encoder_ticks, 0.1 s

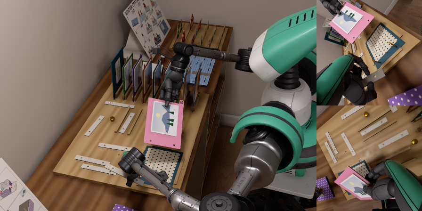R joints 67 40 -51 107 86 -86 111, 462 -15 1000, -33 83 -45, 51 -25 -82, 0, tips 16 39 125, 24 55 125, 7 54 125, -10 43 56, -22 42 51. L joints 57 90 -59 117 112 -49 -71, 440 301 910, 29 6 -96, -18 98 1, 9, tips 18 -30 107, 19 -62 109, 6 -45 63, -10 -43 55, -22 -42 51. Torso joints 239. Base. Camera -58 1115 1923, 35 -72 -60, -90 -44 0
2805,2502,1473,3263,3032,1070,3310,0,16,39,125,24,55,125,7,54,125,-10,43,56,-22,42,51,2692,3075,1382,3374,3325,1490,1246,9,18,-30,107,19,-62,109,6,-45,63,-10,-43,55,-22,-42,51,239,0,0,2048

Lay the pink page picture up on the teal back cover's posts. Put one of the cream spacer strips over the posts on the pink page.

2777,2477,1472,3257,3050,1089,3406,0,17,53,120,22,49,123,6,47,123,-10,43,56,-22,42,51,2692,3075,1382,3374,3325,1491,1246,0,17,-35,104,19,-55,105,6,-45,63,-11,-44,55,-21,-41,51,239,0,0,2048
